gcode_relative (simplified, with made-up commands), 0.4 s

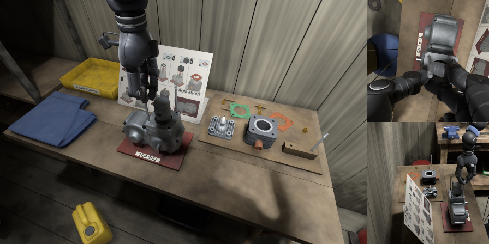R 499 204 287, 0 1 -100, 100 -2 0, 0, tips 0 -9 176, 15 12 177, -15 5 176. Base. Camera 132 16 606, 66 14 -74, 21 -98 0

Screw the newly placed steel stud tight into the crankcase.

G91 G1 X-4.3 Y3.4 Z-0.1 A-0.1 B0.4 C-42.7 S0.0
M100 (thumb) 0.0 7.4 -4.3
M100 (index) 0.0 -6.7 -3.4
M100 (middle) 0.0 -6.5 -3.2
